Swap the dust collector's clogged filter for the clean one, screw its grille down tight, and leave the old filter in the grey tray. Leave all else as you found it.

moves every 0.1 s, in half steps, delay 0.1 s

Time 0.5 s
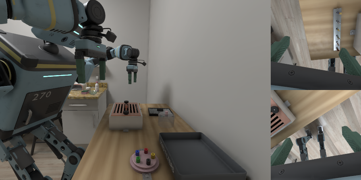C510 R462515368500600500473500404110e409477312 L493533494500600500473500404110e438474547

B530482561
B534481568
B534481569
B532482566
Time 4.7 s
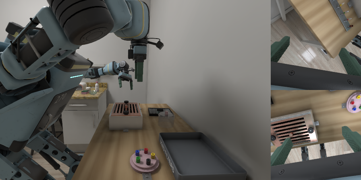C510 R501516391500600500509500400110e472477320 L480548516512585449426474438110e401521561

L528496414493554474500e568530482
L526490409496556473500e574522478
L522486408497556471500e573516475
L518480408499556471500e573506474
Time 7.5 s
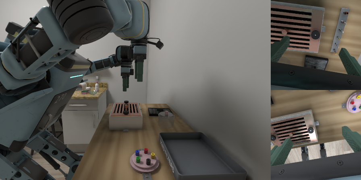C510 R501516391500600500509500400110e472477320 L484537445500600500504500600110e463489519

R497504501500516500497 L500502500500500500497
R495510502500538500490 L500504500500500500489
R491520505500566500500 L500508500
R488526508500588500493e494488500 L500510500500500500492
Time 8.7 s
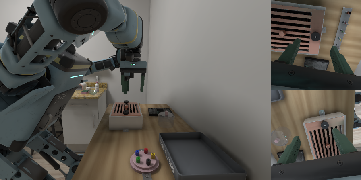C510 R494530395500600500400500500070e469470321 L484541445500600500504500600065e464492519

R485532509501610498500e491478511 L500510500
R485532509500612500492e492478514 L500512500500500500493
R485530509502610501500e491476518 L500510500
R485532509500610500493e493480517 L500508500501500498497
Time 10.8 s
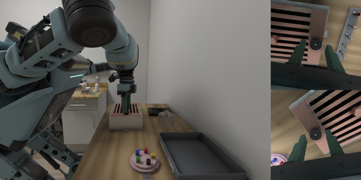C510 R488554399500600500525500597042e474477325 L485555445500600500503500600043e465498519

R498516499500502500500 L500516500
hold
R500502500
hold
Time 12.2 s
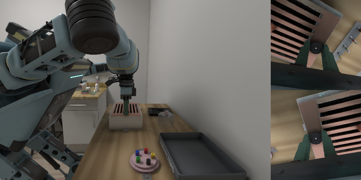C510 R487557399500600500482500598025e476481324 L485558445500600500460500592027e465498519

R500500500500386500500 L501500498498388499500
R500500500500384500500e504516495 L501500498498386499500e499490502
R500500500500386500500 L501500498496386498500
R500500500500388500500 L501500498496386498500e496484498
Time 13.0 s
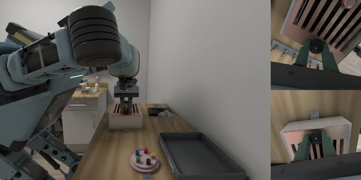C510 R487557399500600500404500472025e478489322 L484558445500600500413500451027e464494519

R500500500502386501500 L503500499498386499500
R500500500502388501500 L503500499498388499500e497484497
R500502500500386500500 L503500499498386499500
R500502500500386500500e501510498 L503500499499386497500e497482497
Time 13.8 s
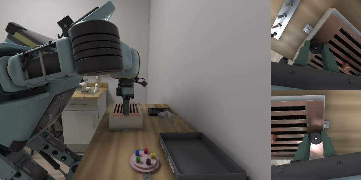C510 R487557399500600500537500407025e479495321 L484557445500600500557500418027e463487517

R500502500500386500500 L502500501499386497500
R500502500500436500510 L502500501499436497510
R500502500500524500500 L502500501499524497508
R500502500500588500500e497488501 L500500500501588498500e502512505
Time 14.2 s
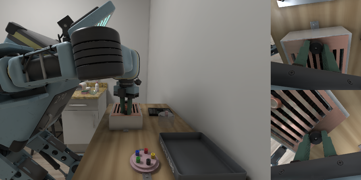C510 R487557399500600500588500453029e479497321 L485557445500600500597500474035e463484516

R500500500500612500500 L500500500500612500500
R500498500500614500500e497484501 L500500500502614501500e503512503
R500500500500614500500 L500502500502614501500
R502498501500614500500e497484501 L500500500501614498500
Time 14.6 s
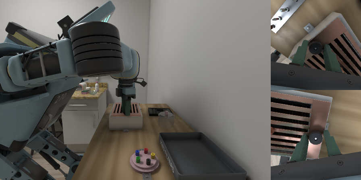C510 R487557398500600500535500406035e479495321 L485557445500600500555500417035e463488517

R500500500502614501500 L499500502500612500500
R500500500500614500500 L500500500500614500500e501510503
R500500500500612500500e497484503 L500500500502614501500
R500498500500614500500 L500500500503614499500
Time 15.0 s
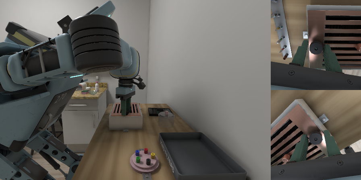C510 R487557399500600500454500411035e479493322 L485558445500600499475499403035e464491518

R500500500500614500500 L500500500502614501500
R500500500500614500500e497484503 L500500500502614501500e503516503
R500500500500614500500 L502500501500614500500
R500500500500614500500e495480502 L500500500500612500500e501508503
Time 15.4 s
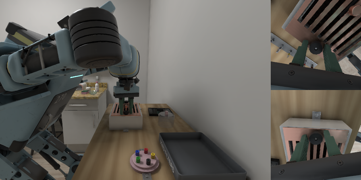C510 R487557399500600500403500475035e478489322 L485557445500600500411500454035e464494519

R500500500500614500500 L500500500500612500500
R500498500500612500500 L500500500503614499500
R500500500500612500500e495480502 L500502500503614499500e500508500
R499500502500614500500 L501500498500614500500
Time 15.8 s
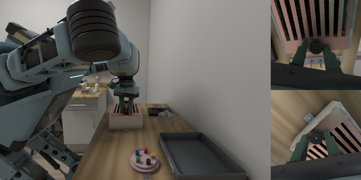C510 R487557398500600500417500555035e477486323 L485557445500600500406500535035e465497519

R500500500500614500500 L500500500500614500500
R500500500500614500500e493478506 L500500500502614501500e504508502
R500500500500614500500 L500500500503614499500
R500500500500564500480 L500498500500564500480
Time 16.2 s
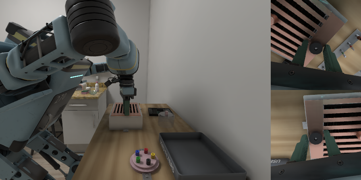C510 R487557399500600500485500599035e476481324 L485558445500600500464500593035e465499519

R500500500500474500500 L500500500500474500500
R500500500500410500500e503510497 L500500500498410499500e498488499
R500500500500388500500 L500500500498388499500
R500500500500386500500 L500500500498386499500e497488501
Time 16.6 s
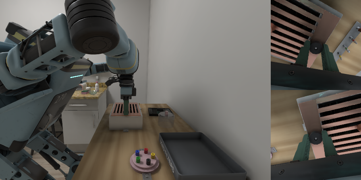C510 R487557399500600500482500598027e476481324 L485557445500600500461500592026e465499519

R500500500500386500500 L500500500498386499500
R500500500500388500500 L501500498498386499500e498488499
R500500500500388500500 L501500498498388499500
R500500500500386500500e504516495 L501500498498386499500e496484498
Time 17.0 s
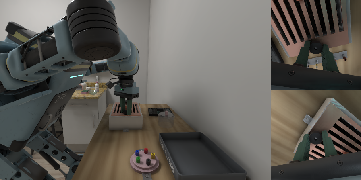C510 R487557399500600500415500553027e477486323 L485557445500600500405500533026e465496519

R500500500500386500500 L501500498496386498500
R500500500500386500500 L501500498498386499500
R500500500500386500500e503514497 L501500498498386499500e497490501
R500500500500386500500 L501500498498386499500
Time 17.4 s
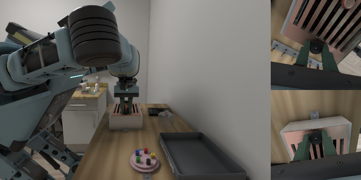C510 R487557399500600500404500473027e478490322 L485557445500600500412500452026e464494519

R500500500500386500500 L502500501498386499500e496484500
R500500500500386500500e502510496 L500500500498386499500
R500500500500386500500 L500500500498386499500
R500500500500386500500 L500500500500386500500e497482497
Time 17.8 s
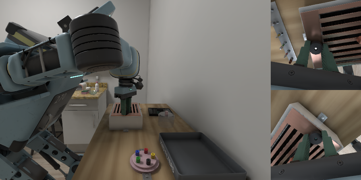C510 R487557399500600500456500410027e479492322 L485557445500600500478500403025e464491518

R500500500500386500500 L500500500500386500500
R500500500500386500500e502510501 L500500500498388499500
R500500500500386500500 L500500500498386499500e495480496
R500500500500386500500 L500500500498386499500
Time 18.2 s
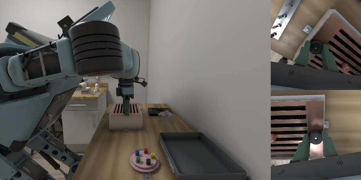C510 R487557399500600500537500407027e479495321 L485557445500600500557500418025e463487517

R500500500500386500500 L500500500498386499500
R500500500500412500500 L500500500498412499500
R500500500500456500500 L500500500498456499500
hold
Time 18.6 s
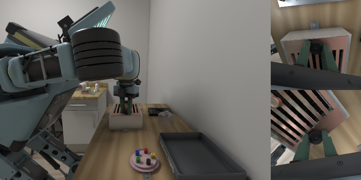C510 R487557399500600500591500459027e479498321 L485557445500600501598500481025e463484516

hold
R500500500500546500510e499488502 L500500500498546499510e498502504
R500500500500594500508 L500500500498592499500
R500500500500612500500 L500500500501612498500
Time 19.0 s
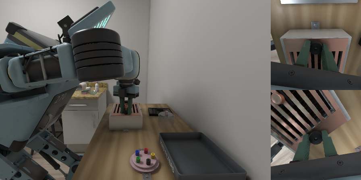C510 R487557399500600500588500453027e479497321 L485557445500600500597500474026e463484516

R500500500500614500500e497486501 L500500500501614498500e503516503
R500500500502614501500 L503500499500614500500
R500500500500612500500e497486501 L500500500500614500500e503516503
R500500500500614500500 L500500500502614501500
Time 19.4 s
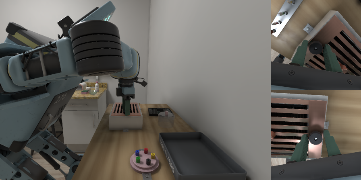C510 R487557399500600500525500403035e479495321 L485557445501600500546499411035e463488518

R500500500500614500500e497484501 L500500500502612501500e503514503
R500500500500612500500 L500502500502612501500
R500498500500614500500 L500500500500614500500e501510503
R500500500502614501500e496484500 L500500500500614500500
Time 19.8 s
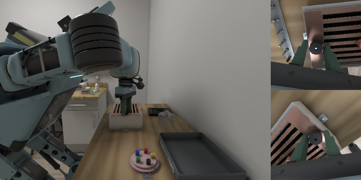C510 R487557399500600500445500417035e478492322 L485557445500600500465500406035e464492518

R500500500500614500500 L500500500501614498500
R500500500500614500500 L500500500503614499500
R500502500500614500500e497484503 L500500500502614501500e503512499
R500500500500614500500 L501500498502614501500
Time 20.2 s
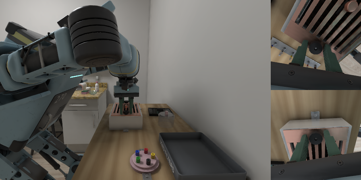C510 R487557399500600500401500485035e478489322 L485557445501600500407500463035e464494519

R500498500500614500500 L500500500500614500500
R500500500500612500500e495480507 L500500500500614500500e499510502
R500500500500614500500 L500500500501614498500
R499498502500614500500 L500500500503614499500
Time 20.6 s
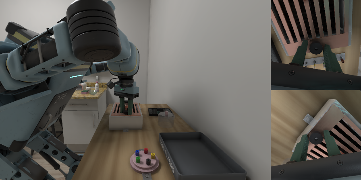C510 R488557398500600500423500564035e477485323 L485557445500600499411500545035e465497519

R500500500500614500500e495480507 L500500500502614501500e500508500
R500500500500612500500 L500500500500612500500
R500500500500598500480 L500500500500598500480
R500500500500520500500 L500500500500520500500
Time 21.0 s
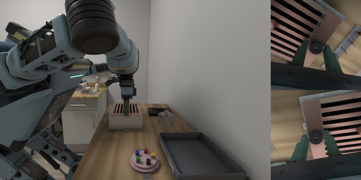C510 R487557399500600500496500600035e476481324 L485557445500600500473500596035e465499519

R500500500500436500500e503508499 L500500500500436500500e498490499
R500500500500396500500 L500500500500396500500
R500500500500386500500 L500500500498386499500e497488501
R500500500500388500500 L500500500498386499500
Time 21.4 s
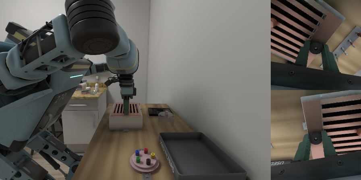C510 R487557399500600500472500596025e476482324 L485557445500600500451500587027e465498519

R500500500500386500500 L500500500498386499500e497488501
R500500500500386500500 L500500500498386499500
R500500500500386500500 L501500498498386499500e496486498
R500500500500386500500e502514496 L501500498498386499500
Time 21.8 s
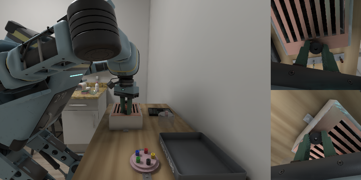C510 R487557399500600500410500544025e477486323 L485557445500600500403500523027e465496519

R500500500500386500500 L501500498498386499500
R500500500500384500500 L500500500498386499500
R500500500500386500500e503514497 L501500498498386499500
R500500500500386500500 L503500499498386499500
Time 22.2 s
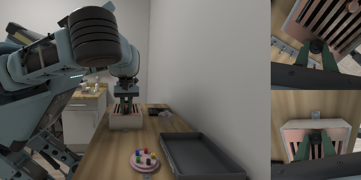C510 R487557399500600500407500463025e478490322 L485557445500600500418500443027e464493519

R500500500500386500500 L503500499498386499500e496484498
R500500500500386500500e502510496 L502500501498386499500
R500500500500386500500 L502500501498386499500
R500500500500386500500 L502500501499386497500
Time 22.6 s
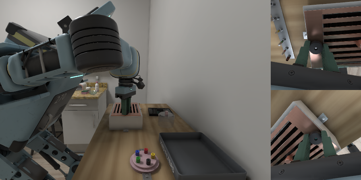C510 R487557399500600500465500406025e479493322 L484557445500600500487500401027e464490518

R500500500500386500500e502512496 L502500501499386497500e496486498
R500500500500386500500 L502500501498386499500
R500500500500386500500 L502500501498384499500e494480498
R500500500500386500500 L502500501499386497500
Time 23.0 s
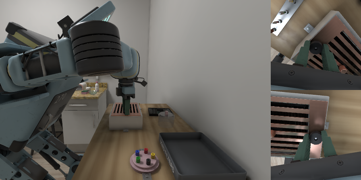C510 R487556399500600500547500412025e479496322 L485557445500600500565501424027e463487517

R500500500500402500510e501508498 L502500501499402497510
R500500500500480500500 L502500501499480497508e498496499
R500500500500562500500 L500500500499562497500
R500500500500604500500 L500500500500604500500e502512505
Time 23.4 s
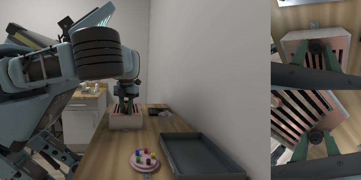C510 R487557399500600500587500450035e479497321 L485557445500600500596500471035e463485517

R500502500500614500500 L500502500502614501500
R500500500502614501500e496486498 L500500500503614499500
R500500500502614501500 L500500500500614500500
R500498500500614500500 L500500500500614500500e501516507
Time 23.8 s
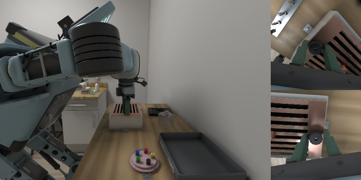C510 R487557399500600500525500403035e479495321 L485557445500600500546500411035e463488517

R500500500500614500500e497482503 L500500500500614500500
R500500500500612500500 L500500500503614499500
R500500500500612500500 L500500500502612501500e504514502
R500500500500614500500 L498500499502614501500
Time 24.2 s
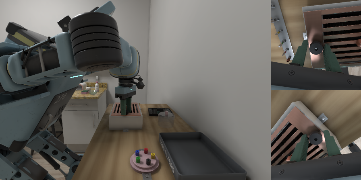C510 R487556399500600500445500417035e478492322 L485557445501600500465500406035e464492519

R500500500500616500500 L500500500500614500500e502512501
R500500500500614500500e496484500 L500502500502614501500
R500500500500614500500 L500498500503614499500
R500498500500614500500 L501498498501614498500e502510501
